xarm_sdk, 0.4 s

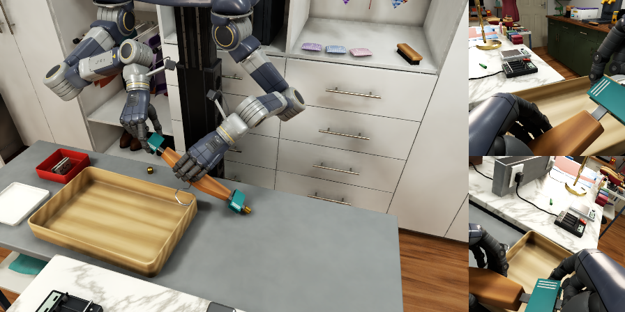R 473 113 200, 0 27 -96, 100 9 3, 41, tips 16 8 125, 15 83 125, 6 45 63, -10 43 56, -22 41 51. L 484 201 142, 2 -63 -77, -98 14 -14, 40, tips 15 -19 124, 21 -73 125, 4 -74 125, -12 -73 121, -27 -69 109. Base. Camera 1142 561 743, -75 -24 -61, -31 95 0
right.set_servo_cartesian([473.1, 112.7, 199.6, 178.2, -15.7, 95.6])
right.set_gripper_position(365)
right.move_thumb(15.9, 7.9, 124.5)
right.move_index(14.8, 83.0, 124.9)
right.move_middle(6.2, 45.1, 63.0)
right.move_ring(-9.7, 42.9, 56.0)
right.move_little(-21.6, 41.4, 51.1)
left.set_servo_cartesian([484.3, 201.3, 142.3, -169.6, -38.2, -104.8])
left.set_gripper_position(354)
left.move_thumb(15.0, -18.6, 124.4)
left.move_index(20.7, -73.0, 125.3)
left.move_middle(4.2, -74.1, 124.7)
left.move_ring(-11.9, -73.3, 121.5)
left.move_little(-27.2, -69.4, 108.5)
base.move(0.0, 0.0, 0.0)

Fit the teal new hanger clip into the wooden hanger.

right.set_servo_cartesian([472.6, 117.2, 196.3, 178.2, -15.8, 95.7])
right.set_gripper_position(246)
right.move_thumb(15.0, 7.9, 124.5)
right.move_index(14.8, 82.0, 124.9)
right.move_middle(6.2, 44.8, 62.9)
right.move_ring(-10.2, 42.5, 56.0)
right.move_little(-21.2, 41.2, 51.3)
left.set_servo_cartesian([483.8, 200.5, 143.4, -169.5, -38.2, -105.0])
left.set_gripper_position(225)
left.move_thumb(17.7, -57.9, 111.2)
left.move_index(20.3, -52.4, 119.4)
left.move_middle(4.7, -61.3, 120.8)
left.move_ring(-11.9, -67.6, 120.1)
left.move_little(-27.2, -67.7, 109.3)
base.move(-0.1, 0.1, 0.0)
